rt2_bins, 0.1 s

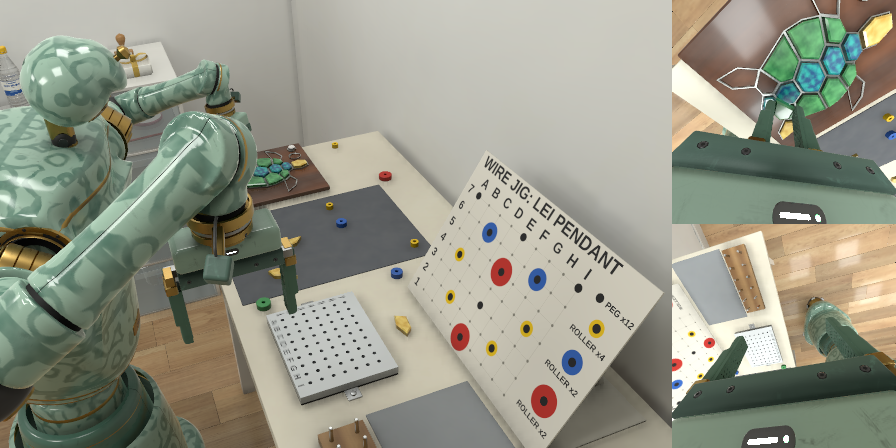R 418 -399 314, 0 1 -100, -97 -26 -1, 110. L 349 447 62, 13 -8 -99, 83 -54 15, 25. Base. Camera 505 -965 812, 4 83 -56, 99 -9 -5

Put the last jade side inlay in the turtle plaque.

0 128 128 128 128 128 128 0 126 134 127 128 128 123 217 128 128 128
